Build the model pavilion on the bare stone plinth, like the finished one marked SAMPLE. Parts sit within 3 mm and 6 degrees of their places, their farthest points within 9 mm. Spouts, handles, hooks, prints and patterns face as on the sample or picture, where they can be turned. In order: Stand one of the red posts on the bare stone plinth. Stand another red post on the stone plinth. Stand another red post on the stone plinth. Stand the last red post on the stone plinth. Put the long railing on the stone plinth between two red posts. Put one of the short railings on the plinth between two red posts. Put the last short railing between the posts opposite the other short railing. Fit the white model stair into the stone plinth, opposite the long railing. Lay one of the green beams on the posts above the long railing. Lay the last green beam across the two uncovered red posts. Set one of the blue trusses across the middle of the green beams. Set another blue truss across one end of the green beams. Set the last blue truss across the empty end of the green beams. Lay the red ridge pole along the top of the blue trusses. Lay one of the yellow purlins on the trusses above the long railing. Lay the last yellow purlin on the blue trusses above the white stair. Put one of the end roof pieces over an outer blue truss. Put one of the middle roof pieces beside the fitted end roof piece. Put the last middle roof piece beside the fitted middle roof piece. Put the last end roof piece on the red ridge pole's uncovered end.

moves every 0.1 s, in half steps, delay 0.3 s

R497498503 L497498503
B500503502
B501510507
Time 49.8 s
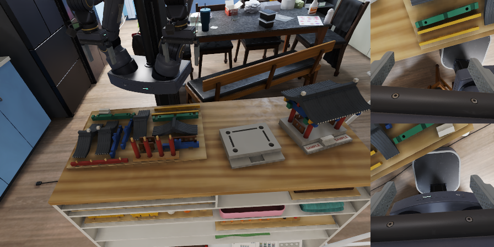C543 R402597461500600500406500535110e418537538 L488594439500600500406500535110e502531516

R502500502 B503519513
B504529520
B505538526
L504500501 B506547532
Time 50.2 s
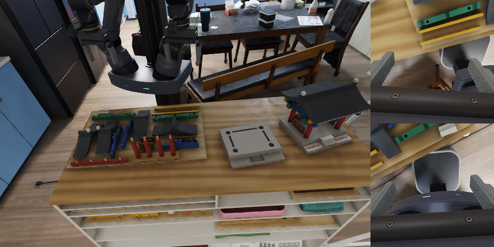C543 R405597460500600500406500534110e419537537 L491593439500600500406500534110e504531516

B507554538
B507559541
B507564544
B507568547
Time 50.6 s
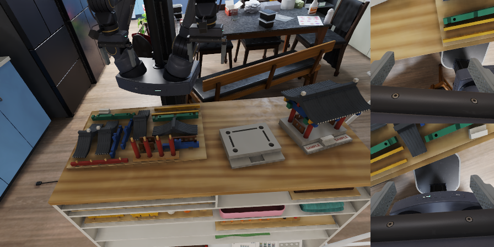C543 R433597448500600500403500525110e440537526 L520594436500600500403500525110e526531514

B507570549
B507570549
B508569547
B508568547
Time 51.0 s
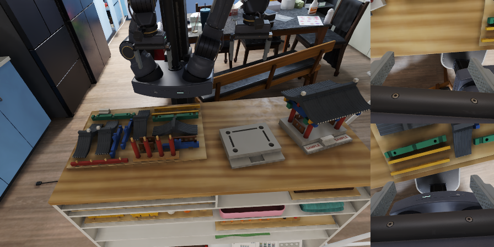C543 R473597438500600500401500511110e469537516 L561594437500600500401500511110e556531515

B507561543
B506557540
B506551535
B505544530
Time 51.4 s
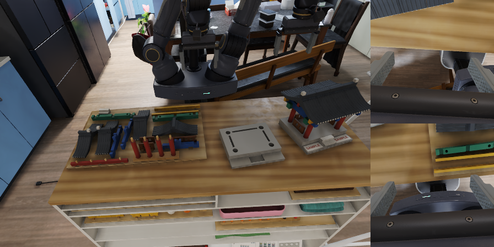C543 R509598432500600500400500499110e492537510 L597594442499600500400499499110e579531519

B504534524
B503524517
B503515510
hold
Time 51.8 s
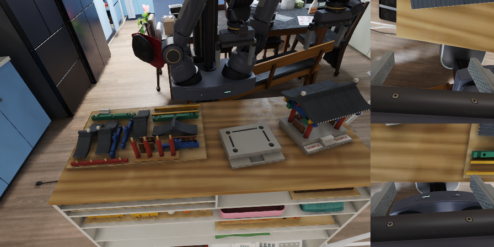C543 R539597432500600500401500489110e516537508 L626594451499600500401499489110e602531525

hold
hold
hold
hold
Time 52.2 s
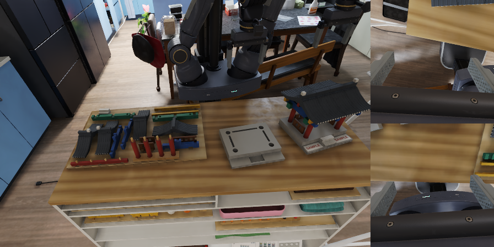C543 R547597432500600500401500486110e524537507 L633594453499600500401500487110e609531528

hold
hold
hold
R483498503
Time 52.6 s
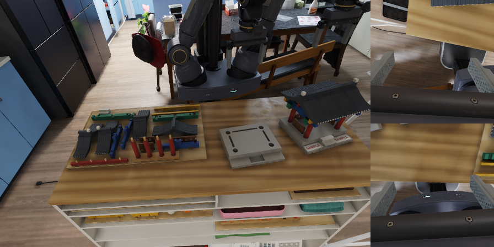C543 R547597432500600500401500486110e524537507 L633594453500600500401500487110e609531527

R466498505
R437498507500496500500
R414496510500490500500
R397496511500486500500
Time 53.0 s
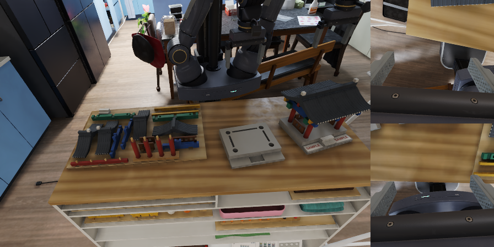C543 R545597432500600500401500486110e524537507 L633594453500600500401500487110e609531527

R391496512500482500500
R387498513500478500500
R389496511500476500500
R386496509500474502500
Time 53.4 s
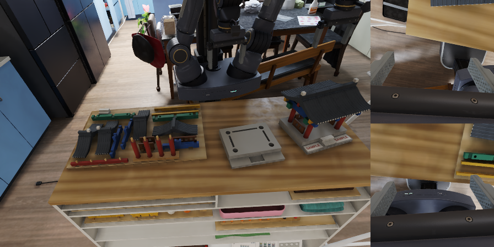C543 R523597434500600500403500477110e510531511 L633594453500600500401500487110e609531527

R388498507500476502500
R387500503500476502500e430492504
R386502496500476502500e437496497
R390506489500476502500e441496488
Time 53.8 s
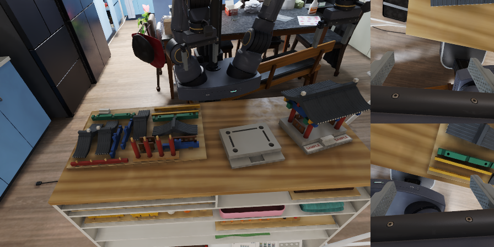C543 R503597436500600500408500462110e496527513 L633594453500600500401500487110e609531527

R392508481500476500460e441498477
R392510469500474500460e434500466
R398514458500476502460e420506454
R408520444500476502500
